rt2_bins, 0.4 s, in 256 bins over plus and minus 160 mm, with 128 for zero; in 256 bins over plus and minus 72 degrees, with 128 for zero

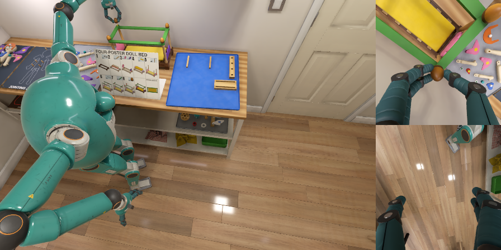R 112 -455 64, 1 1 -100, 64 77 1, 126, tips 0 -75 146, 12 74 147, -12 74 147. L 322 727 277, 1 -1 -100, -99 -11 -1, 17, tips 0 17 145, 12 -17 146, -12 -17 146. Base. Camera 365 -686 1024, 14 49 -86, 93 -36 -5

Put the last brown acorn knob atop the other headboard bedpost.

0 128 128 128 128 128 128 0 128 128 128 128 128 128 128 128 128 119 152 121 128 128 150 251 128 123 125 128 131 126 128 132 126 128 128 128
